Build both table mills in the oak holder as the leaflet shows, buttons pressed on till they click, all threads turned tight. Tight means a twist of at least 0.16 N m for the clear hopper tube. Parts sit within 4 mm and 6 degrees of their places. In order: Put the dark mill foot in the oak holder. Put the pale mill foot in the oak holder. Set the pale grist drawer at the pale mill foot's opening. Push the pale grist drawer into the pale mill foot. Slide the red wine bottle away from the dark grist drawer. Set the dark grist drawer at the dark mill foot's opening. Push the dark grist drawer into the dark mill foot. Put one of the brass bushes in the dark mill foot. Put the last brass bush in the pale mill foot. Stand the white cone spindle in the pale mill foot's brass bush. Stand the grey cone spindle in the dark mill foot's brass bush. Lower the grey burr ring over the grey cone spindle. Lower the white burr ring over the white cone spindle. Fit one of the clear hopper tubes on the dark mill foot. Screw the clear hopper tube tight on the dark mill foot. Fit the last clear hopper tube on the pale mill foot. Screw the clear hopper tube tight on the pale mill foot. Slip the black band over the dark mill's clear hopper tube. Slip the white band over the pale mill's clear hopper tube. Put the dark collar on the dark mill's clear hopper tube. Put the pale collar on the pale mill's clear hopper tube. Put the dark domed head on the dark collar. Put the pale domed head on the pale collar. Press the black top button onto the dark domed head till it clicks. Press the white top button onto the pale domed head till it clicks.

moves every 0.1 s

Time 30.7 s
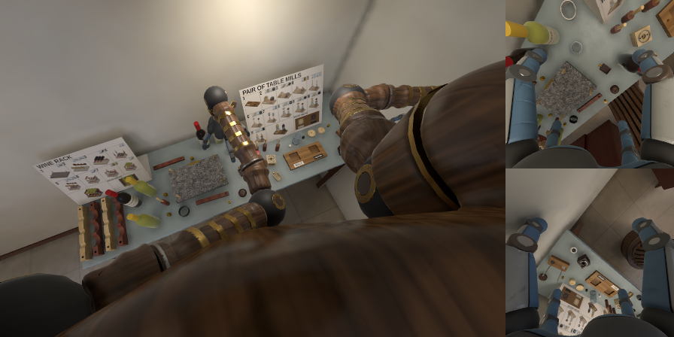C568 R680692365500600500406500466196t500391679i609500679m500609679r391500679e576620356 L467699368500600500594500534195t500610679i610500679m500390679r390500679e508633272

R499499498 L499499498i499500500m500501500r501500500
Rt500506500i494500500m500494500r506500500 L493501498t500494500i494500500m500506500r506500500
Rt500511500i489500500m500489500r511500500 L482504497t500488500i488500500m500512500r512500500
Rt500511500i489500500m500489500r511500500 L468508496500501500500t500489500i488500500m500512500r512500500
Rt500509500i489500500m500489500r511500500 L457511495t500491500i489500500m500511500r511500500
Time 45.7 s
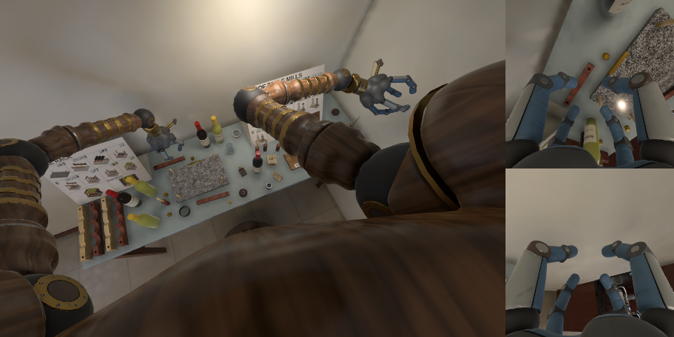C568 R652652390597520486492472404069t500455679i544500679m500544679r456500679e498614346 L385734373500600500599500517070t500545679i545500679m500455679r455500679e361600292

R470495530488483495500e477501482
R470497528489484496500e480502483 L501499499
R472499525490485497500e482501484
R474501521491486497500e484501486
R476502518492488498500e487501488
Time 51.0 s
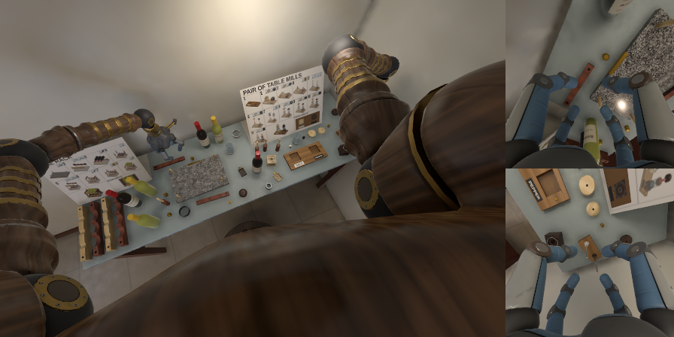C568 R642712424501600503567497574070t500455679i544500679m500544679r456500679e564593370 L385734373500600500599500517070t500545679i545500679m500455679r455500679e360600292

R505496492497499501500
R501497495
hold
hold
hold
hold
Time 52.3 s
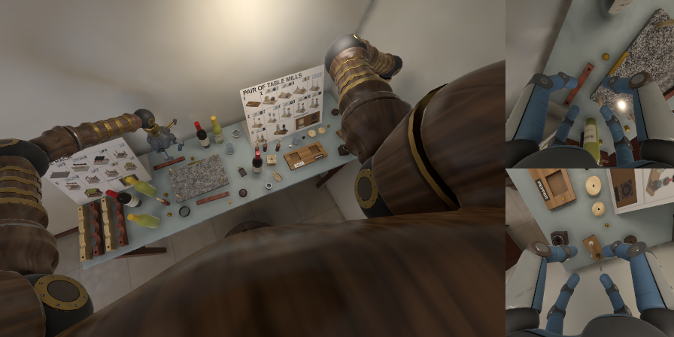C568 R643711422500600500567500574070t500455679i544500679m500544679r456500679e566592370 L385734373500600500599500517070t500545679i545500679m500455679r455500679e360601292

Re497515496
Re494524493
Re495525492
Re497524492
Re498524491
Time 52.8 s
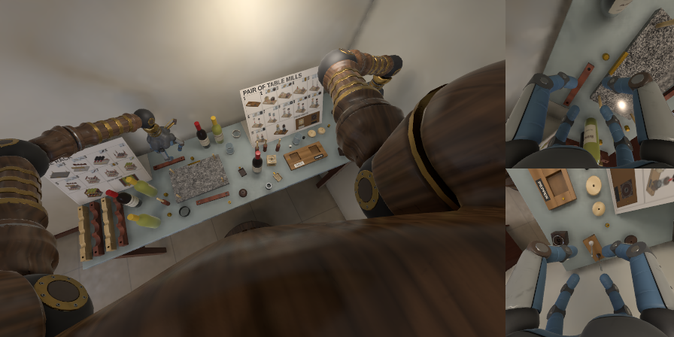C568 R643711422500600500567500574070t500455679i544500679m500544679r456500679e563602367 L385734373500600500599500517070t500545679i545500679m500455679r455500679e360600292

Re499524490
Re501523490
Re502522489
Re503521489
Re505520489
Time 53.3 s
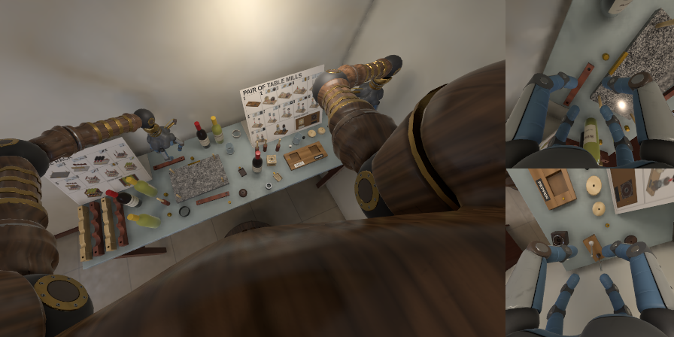C568 R643711422500600500567500574070t500455679i544500679m500544679r456500679e562614362 L385734373500600500599500517070t500545679i545500679m500455679r455500679e360600292

R500499498e506520488
Re507519488
Re508517488
Re509516488
Re510515488
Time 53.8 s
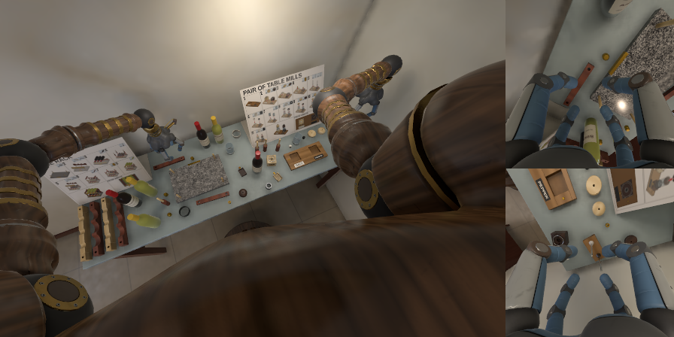C568 R643711422500600500567500574070t500455679i544500679m500544679r456500679e564625355 L385734373500600500599500517070t500545679i545500679m500455679r455500679e360600292

Re511515488
Re511513489
Re512512489
Re513511489
Re513510489
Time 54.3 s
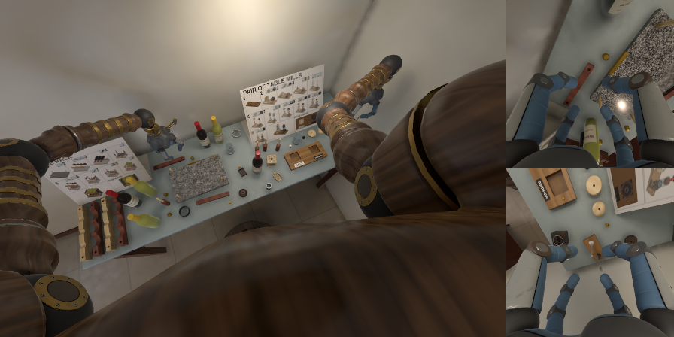C568 R643711422500600500567500574070t500455679i544500679m500544679r456500679e570633348 L385734373500600500599500517070t500545679i545500679m500455679r455500679e360600292

Re513508490
Re514507490
Re515507490
Re515506491
Re514505491
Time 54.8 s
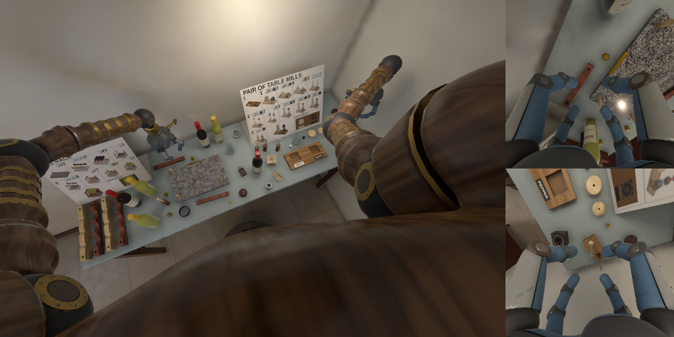C568 R643711422500600500567500574070t500455679i544500679m500544679r456500679e576638341 L385734373500600500599500517070t500545679i545500679m500455679r455500679e360601292

Re515503492
Re515502492
hold
hold
hold
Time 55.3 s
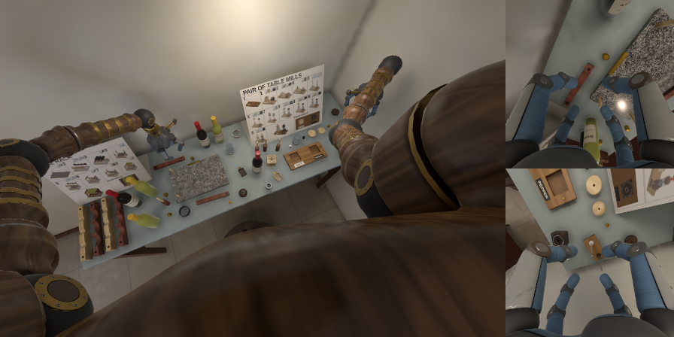C568 R643711422500600500567500574070t500455679i544500679m500544679r456500679e581640338 L385734373500600500599500517070t500545679i545500679m500455679r455500679e360601292

hold
R499497500e504498501
R498496501e504498501
R498495503501500500500e503497502
R498492506502501500500e503496503
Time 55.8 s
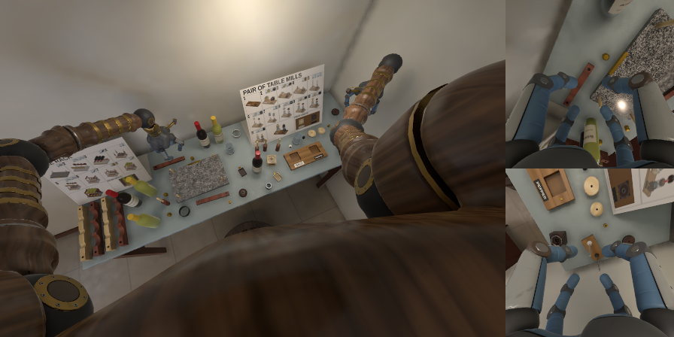C568 R643709424500600501567499574070t500455679i544500679m500544679r456500679e582640337 L385734373500600500599500517070t500545679i545500679m500455679r455500679e360600292

R497490508503501500500e504495503
R496489510503501500500e505494503
R495487512503502501500e506493504
R494486514504502501500e507494504
R493484515505502501500e508495502
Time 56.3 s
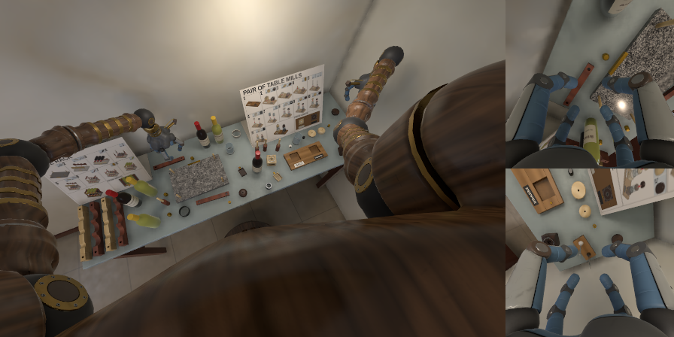C568 R640703431499600507569495572070t500455679i544500679m500544679r456500679e585639338 L385734373500600500599500517070t500545679i545500679m500455679r455500679e360601292

R491484515505502502500e508494502
R489483515504502502500e509493503
R487483516504502502500e510493503
R486483516505502503500e510493502
R485483515505502503500e511493502
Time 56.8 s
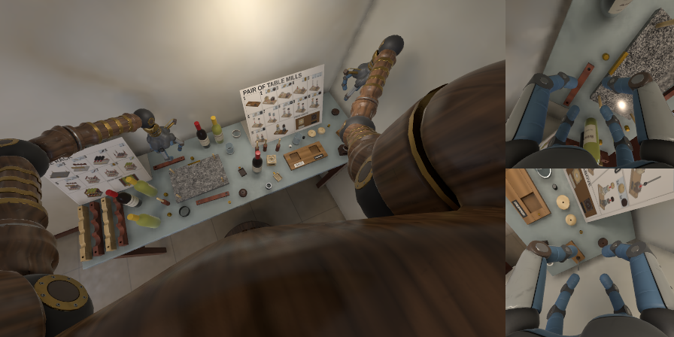C568 R634695441496599515573493568070t500455679i544500679m500544679r456500679e590637337 L385734373500600500599500517070t500545679i545500679m500455679r455500679e360601292

R484483514504502503500e512492502
R483485512503502503500e513491502
R485487510503501503500e514491502
R485489509502500503500e514491502
R486490507502499503500e515490502
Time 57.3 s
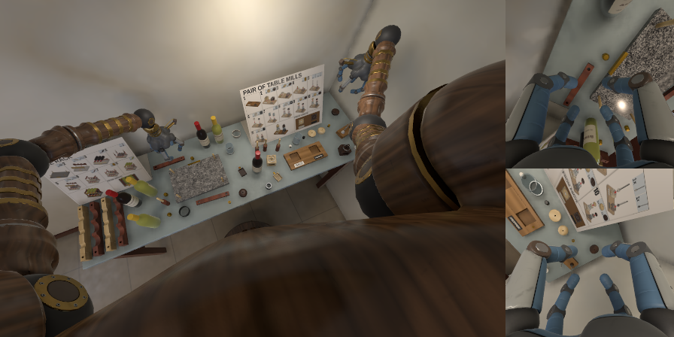C568 R625688449493598519574493566070t500455679i544500679m500544679r456500679e596634337 L385734373500600500599500517070t500545679i545500679m500455679r455500679e360600292

R488492504e515490501
R491495502501498501500e516489500
R496497500500497500500e517488500
R501498498500497499500e518487500
R504501496500497499500e517488499
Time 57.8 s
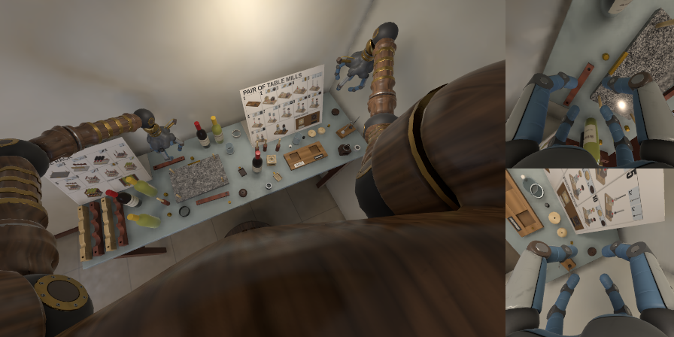C568 R623688450493598518571492569070t500455679i544500679m500544679r456500679e606630335 L385734373500600500599500517070t500545679i545500679m500455679r455500679e360601292

R506503494500496498500e518488498
R507506491499496498500e517488498
R509508489498497498500e516488498
R510510486497498499500e515488497
R510512484497498499500e515489496
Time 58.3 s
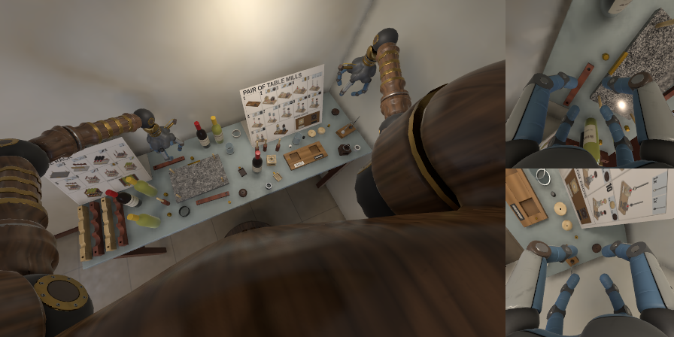C568 R628693445496599514567492574070t500455679i544500679m500544679r456500679e616625331 L385734373500600500599500517070t500545679i545500679m500455679r455500679e360601292

R511513483497499499500e514489496
R512514481497499499500e513490496
R512513480497499499500e513490496
R512514480496500499500e509492497
R512513480496500499500e509492498
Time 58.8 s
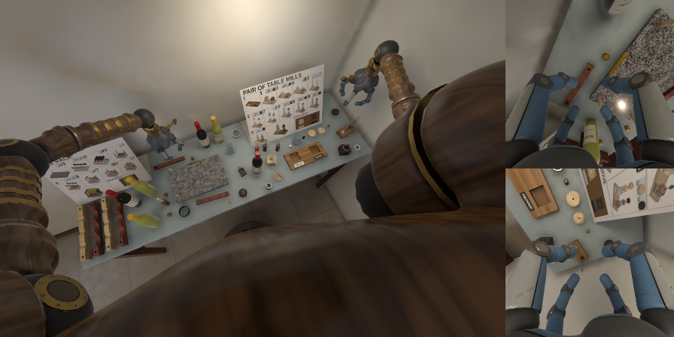C568 R634701436498600508566495575070t500455679i544500679m500544679r456500679e624621326 L385734373500600500599500517070t500545679i545500679m500455679r455500679e360601292

R511512480497500500500e509492497
R512512480497500500500e507493497
R511510481497500499500e506494499
R509509483497501499500e505495500
R507507485498501500500e504495501
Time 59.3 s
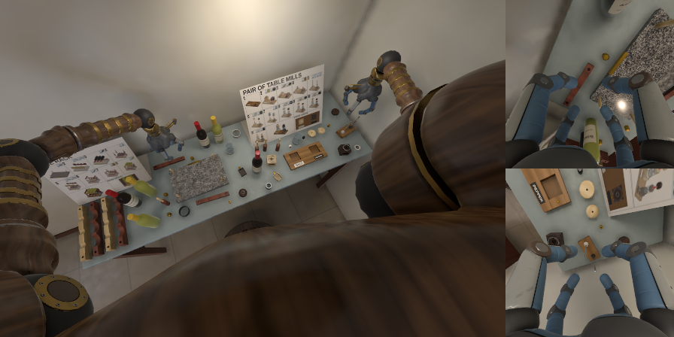C568 R641708426500600502567498574070t500455679i544500679m500544679r456500679e629618321 L384734373500600500599500517070t500545679i545500679m500455679r455500679e360600292

R506506487498500500500e501496501
R505504490498500500500e499497503
R503503492e499498504
R502500495
hold
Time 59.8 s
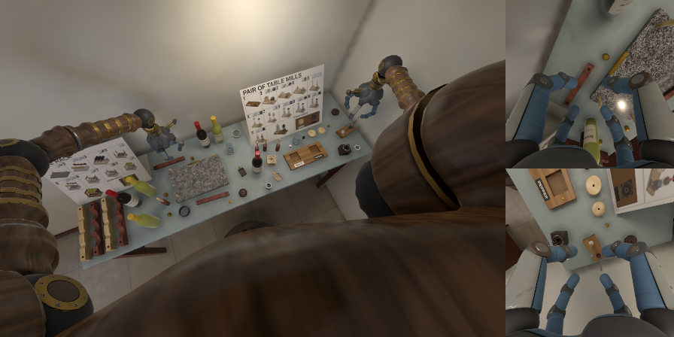C568 R643711422500600500567500574070t500455679i544500679m500544679r456500679e631618320 L384734373500600500599500517070t500545679i545500679m500455679r455500679e360601292

hold
hold
Re500493507
Re504486508
Re507480509
R499498498e507479510
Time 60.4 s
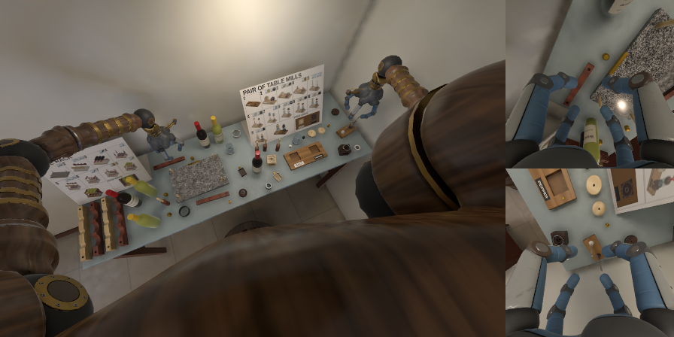C568 R643711422500600500567500574070t500455679i544500679m500544679r456500679e634613321 L384734373500600500599500517070t500545679i545500679m500455679r455500679e360601292

Re505479511
Re503479512
Re502479513
Re501480514
Re500480514
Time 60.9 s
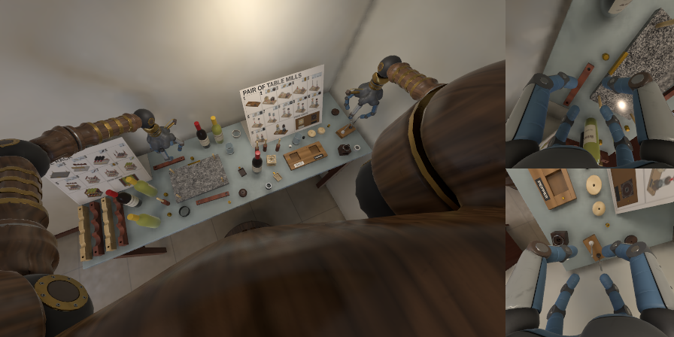C568 R643711422500600500567500574070t500455679i544500679m500544679r456500679e638601324 L384734373500600500599500517070t500545679i545500679m500455679r455500679e360601292

Re499480514
Re497480515
Re496481515
hold
Re495497508
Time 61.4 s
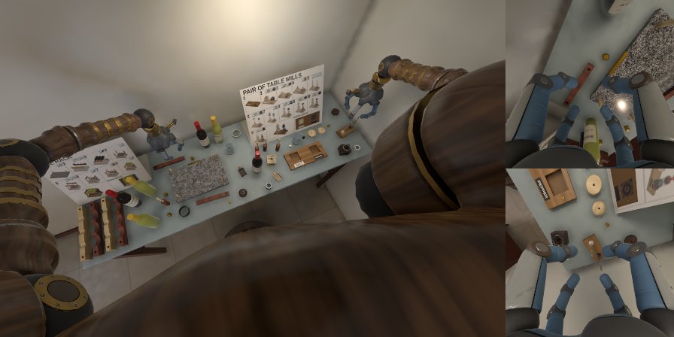C568 R643711422500600500567500574070t500455679i544500679m500544679r456500679e639590329 L384734373500600500599500517070t500545679i545500679m500455679r455500679e360601292

hold
hold
hold
R496489493 L500491498500504500500
R491479486500499500500 L500481497500508500500
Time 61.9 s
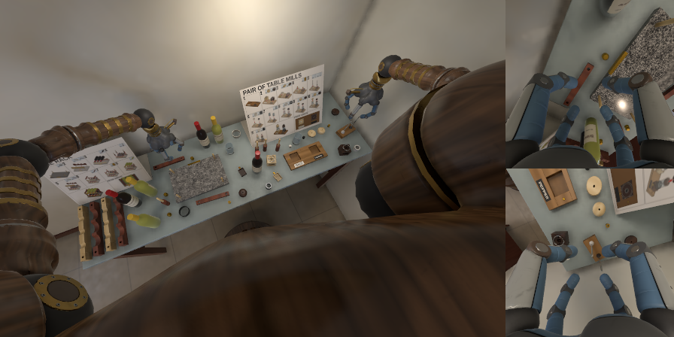C568 R643711422500600500567500574070t500455679i544500679m500544679r456500679e640588328 L384734373500600500599500516070t500545679i545500679m500455679r455500679e359600292

R487468478 L502470494500513500500e491480500
R483461473500498500500e519468482 L504464491500516500500e489474500
R482457472e517465482 L506461489500518500500e488472498
R481456472499498501500e514467482 L507460489500518499500e489473498
R481456472499498501500e512469482 L508460489499518499500e490473497
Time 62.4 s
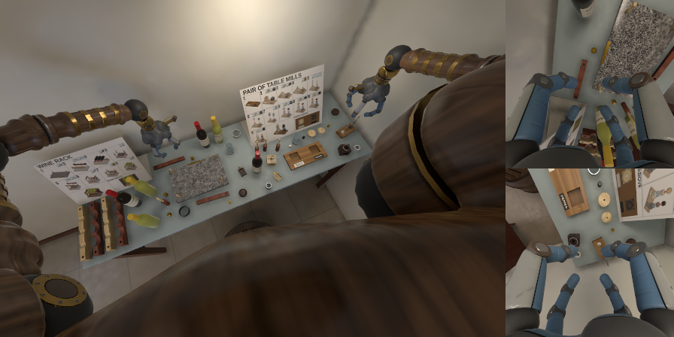C568 R634689408501600501564499577070t500455679i544500679m500544679r456500679e651570316 L387714370500600501599500485070t500545679i545500679m500455679r455500679e351585290

R481457473499498501500e510469482 L508461488499518500500e491473496
R481457472499498501500e508469483 L509461487499518500500e492471496
R482456472499498501500e507468482 L510460486499519499500e493473496
R482456472499498501500e505470483 L510460485499519499500e493473494
R481456472499498501500e503469483 L510460485499518500500e496472494
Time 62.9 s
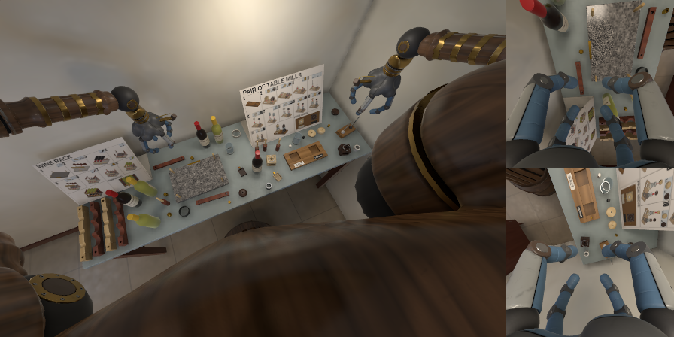C568 R624666394501600501561499579070t500455679i544500679m500544679r456500679e657550303 L393692363500600501587500451070t500545679i545500679m500455679r455500679e345568285

R481456472499498501500 L509460485499518500500e495472496
R481456472499498501500 L510460485499518499500
R481456473499498501500 L510461486499518499500
R481457472499498500500 L509461486499518500500e498473494
R483459474499498500500 L510460485499518500500e499470494
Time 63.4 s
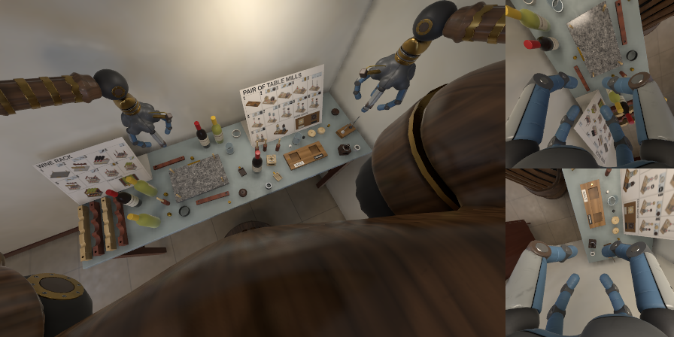C568 R614643379501600501558499581070t500455679i544500679m500544679r456500679e657533291 L398670356500600500565500424070t500545679i545500679m500455679r455500679e342552281

R484464477499498501500 L510461485500518500500e500473494
R488472482 L509465487500516500500e500478494
R492481488 L507471489499513499500e500483494
R495490494 L505479491499510499500
L503485495499507500500
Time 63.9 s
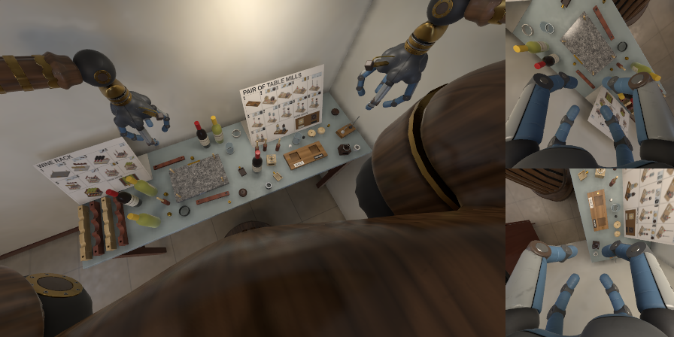C567 R609630371500600500557500582070t500455679i544500679m500544679r456500679e656524285 L403653350500600501541501409070t500545679i545500679m500455679r455500679e342539276

L501492497
L500497498500501500500
hold
hold
hold
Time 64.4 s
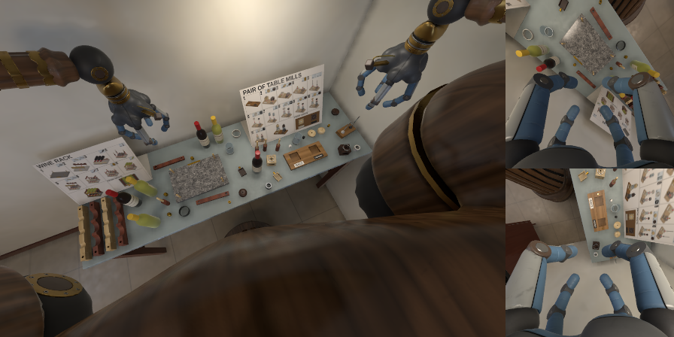C568 R609630371500600500557500582070t500455679i544500679m500544679r456500679e656524284 L403651349500600500539500408070t500545679i545500679m500455679r455500679e342538275

hold
B500497500
B500490501
B499480503
B499469505
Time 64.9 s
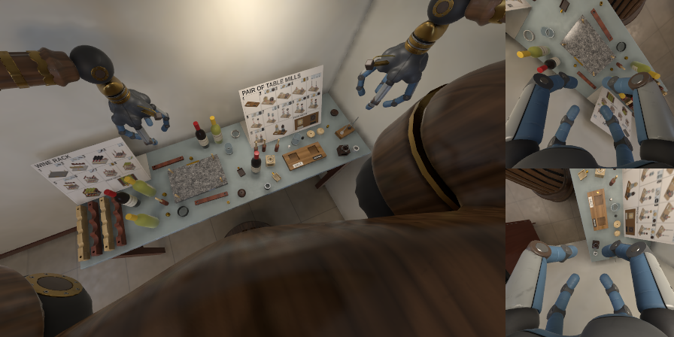C567 R609629371501600500557500582070t500455679i544500679m500544679r456500679e659524285 L404651349500600500539500408070t500545679i545500679m500455679r455500679e344538276

B499460505
B499454506
B499451506
B499450506
R498498498500499500500 B499452506
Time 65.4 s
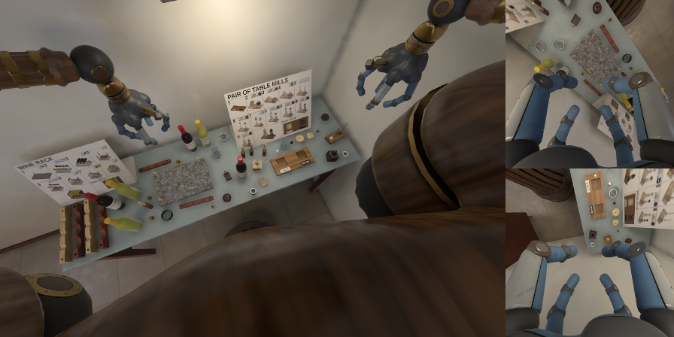C568 R608630371500600500557500582070t500455679i544500679m500544679r456500679e655524284 L403651349500600500539500408070t500545679i545500679m500455679r455500679e341538275

B499457506
R495497497 B499463505
B499471504
L497500498 B499481503
hold
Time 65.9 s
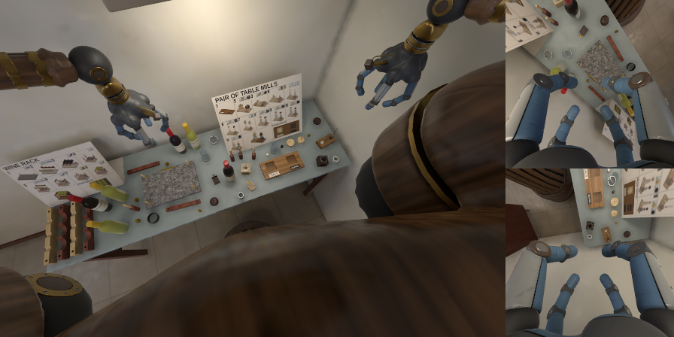C568 R607630371500600500556500583070t500455679i544500679m500544679r456500679e654524284 L402651349499600500539500408070t500545679i545500679m500455679r455500679e340538274

hold
hold
hold
hold
hold
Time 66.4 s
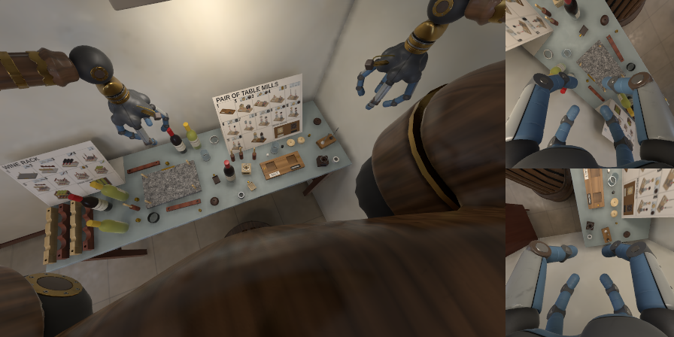C567 R609629371500600500556500583070t500455679i544500679m500544679r456500679e658524285 L404651349500600500539500408070t500545679i545500679m500455679r455500679e343538276

hold
hold
hold
hold
hold
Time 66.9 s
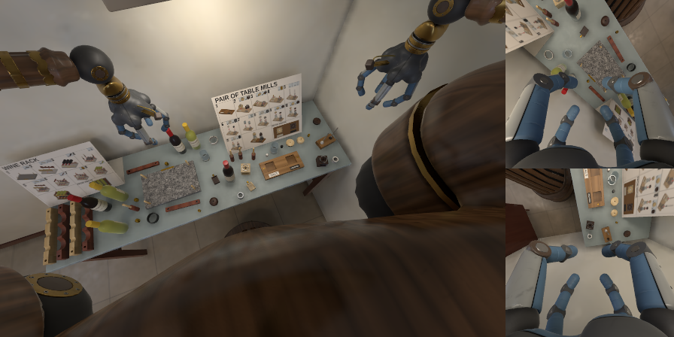C568 R608630371500600500556500583070t500455679i544500679m500544679r456500679e656524284 L403651349500600500539500408070t500545679i545500679m500455679r455500679e341538275

R499500498 L499501498
R500504498e500507504 L500504499e501507503
R500509499e500511504 L501508499e501511503
R500513499e499514504 L501512499e501514502
R500515498e499517503 L500516498e501517501
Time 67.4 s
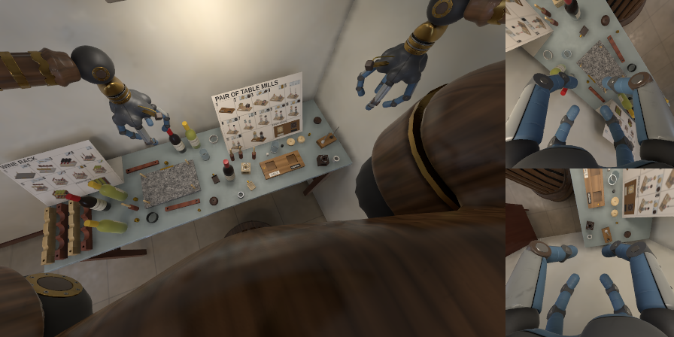C567 R609630371500600500556500583070t500455679i544500679m500544679r456500679e657526285 L404651349500600500539500408070t500545679i545500679m500455679r455500679e342540276

R499518498e499521503 L499519498e500521501
R498521498e500523504 L498522498e500524501
R499524498e500525505 L498525498e500526503
R499524498e501525505 L499525498e500526503
R499520498e500521504 L500520499e501522503
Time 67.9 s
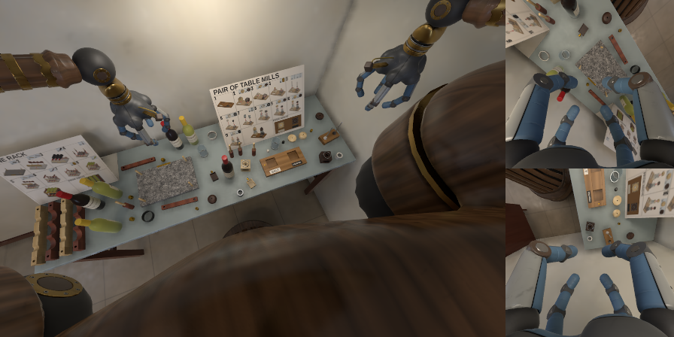C568 R609632371500600500556500583070t500455679i544500679m500544679r456500679e657526285 L403653349500600500539500408070t500545679i545500679m500455679r455500679e342540276

R500518498e499519503 L500518498e501520502
R500518498e499520503 L500519498e501521501
R499520498e500523504 L499521498e500523502
R499518498e500521504 L499518498e501521502
R499518499e499520504 L499519498e501521502
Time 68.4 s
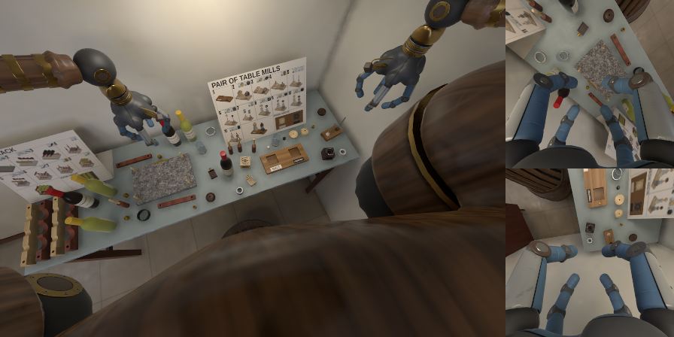C568 R609632371500600500556500583070t500455679i544500679m500544679r456500679e657526285 L404653349500600500539500408070t500545679i545500679m500455679r455500679e342540276

R499520499e499522504 L499521498e501523502
R499521498e500523503 L499522499e501524502
R500520498e500522503 L499520499e501522502
R500518498e500521503 L500519498e501521502
R499518498e499520503 L500518498e501521501
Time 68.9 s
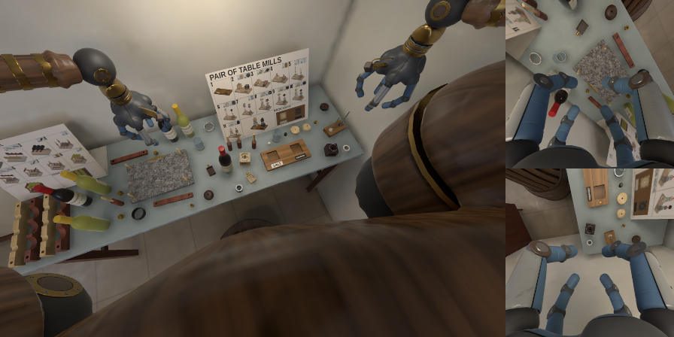C568 R609632371500600500556500583070t500455679i544500679m500544679r456500679e657526285 L404653349500600500539500408070t500545679i545500679m500455679r455500679e342540276

R499519498e499521504 L499520498e501522502
R499519498e500522504 L499520498e501522502
R499518499e500521504 L499519499e501521502
R499518499e499520504 L499518499e501521502
R499519498e499521503 L499520498e501522501
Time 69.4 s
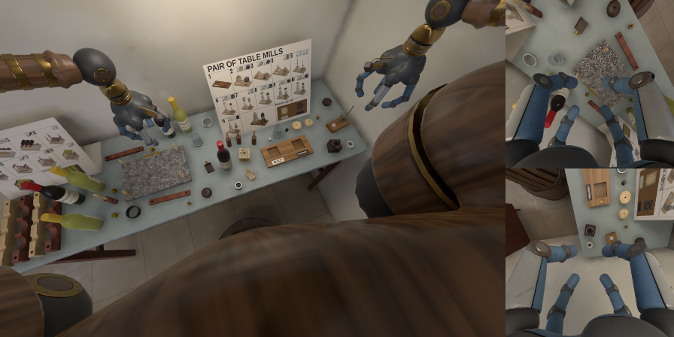C568 R609632371500600500556500583070t500455679i544500679m500544679r456500679e657525285 L403653349500600500539500408070t500545679i545500679m500455679r455500679e342539276

R500520498e500522503 L499521498e501523501
R500520498e500522503 L500521498e501523502
R499520498e500522504 L500520499e501522502
R499520498e500521504 L500520499e501522502
R499517499e499519503 L499518499e501520501
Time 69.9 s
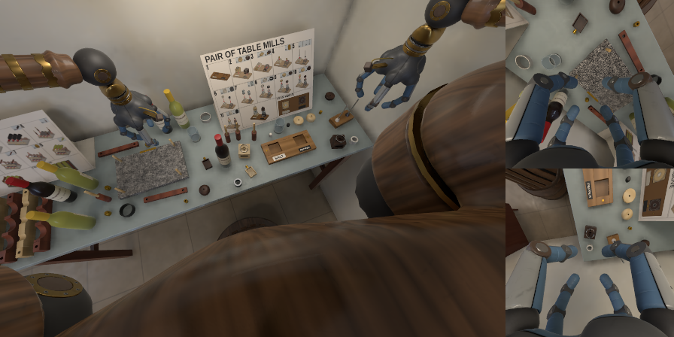C568 R609632371500600500556500583070t500455679i544500679m500544679r456500679e657526285 L404653349500600500539500408070t500545679i545500679m500455679r455500679e342540277

R499519499e499521503 L499520498e501522501
R499520498e500523503 L499520498e500523501
R499519498e500522503 L499519498e500522501
R500519499e500521503 L499520499e501521502
R500520499e499521503 L500520499e501522502
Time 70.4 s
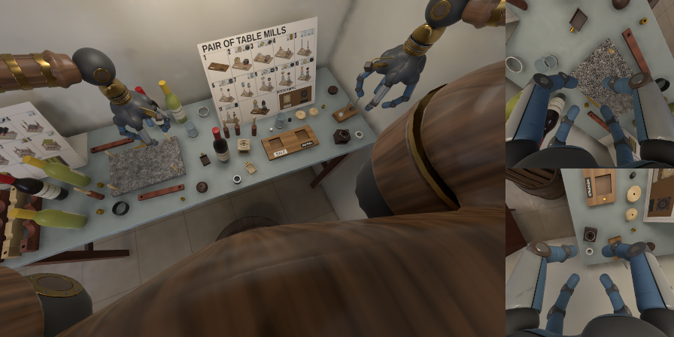C567 R609631371500600500556500583070t500455679i544500679m500544679r456500679e657525285 L403653349500600500539500408070t500545679i545500679m500455679r455500679e342539276

R499518499e499521503 L500519499e501521501
R499515498e499519502 L499516498e501520500
R499512498e499516502 L499513498e501516500
R499508498e499511503 L499509499e501511501
R500505498 L500505499e501508503
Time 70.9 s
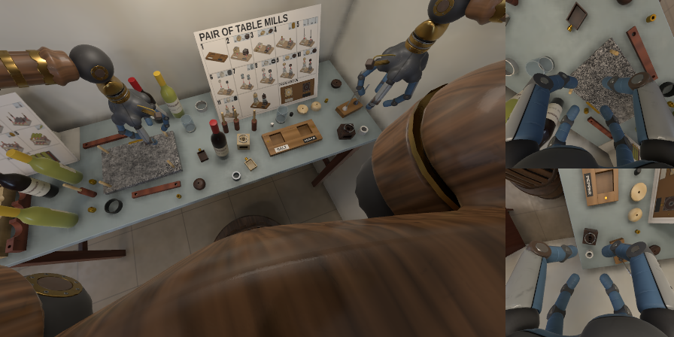C568 R609629371500600500556500583070t500455679i544500679m500544679r456500679e656524285 L403651349500600500539500408070t500545679i545500679m500455679r455500679e342538276

hold
hold
R499499499
hold
hold
R499507499500496500500
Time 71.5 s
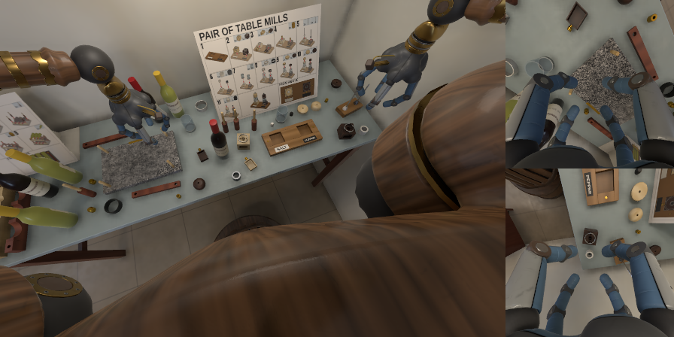C568 R609630371500600500556500583070t500455679i544500679m500544679r456500679e656524285 L404651349500600500539500408070t500545679i545500679m500455679r455500679e342539276

R499516499500492500500
R499525499500487500500
R499531498500484500500
R498534498501483500500e503522511
R498534499501482500500e503521510
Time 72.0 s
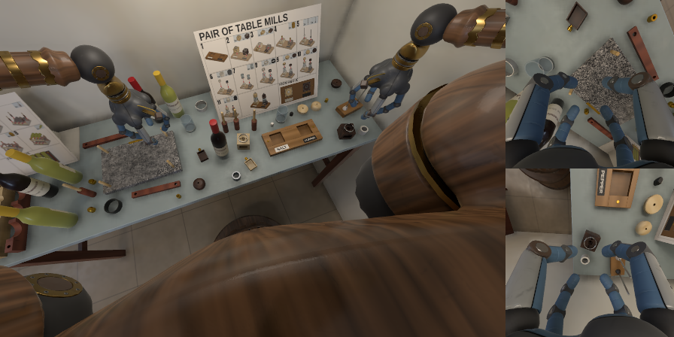C568 R608642371500600499537501593070t500455679i544500679m500544679r456500679e659534289 L404651349500600500539500408070t500545679i545500679m500455679r455500679e342539276

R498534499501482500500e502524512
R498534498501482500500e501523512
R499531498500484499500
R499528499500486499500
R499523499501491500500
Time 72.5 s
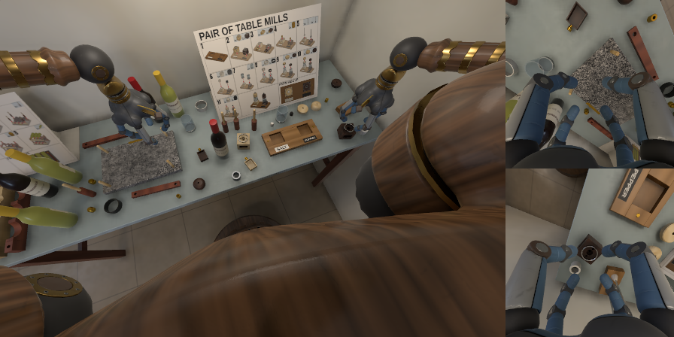C568 R608663372500600499502501600070t500455679i544500679m500544679r456500679e660546294 L404651349500600500539500408070t500545679i545500679m500455679r455500679e342538276

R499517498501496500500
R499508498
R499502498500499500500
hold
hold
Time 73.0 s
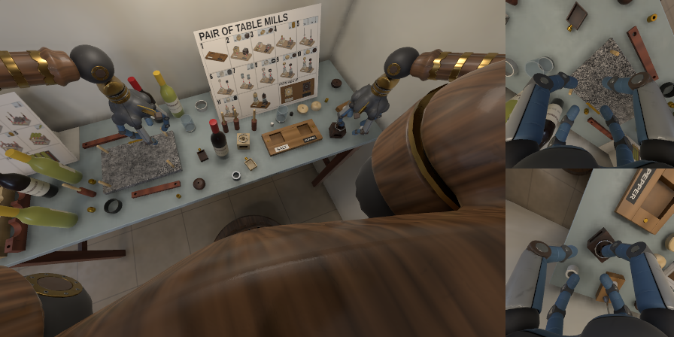C568 R608668371500600500498500600070t500455679i544500679m500544679r456500679e660550294 L404651349500600500539500408070t500545679i545500679m500455679r455500679e342538276

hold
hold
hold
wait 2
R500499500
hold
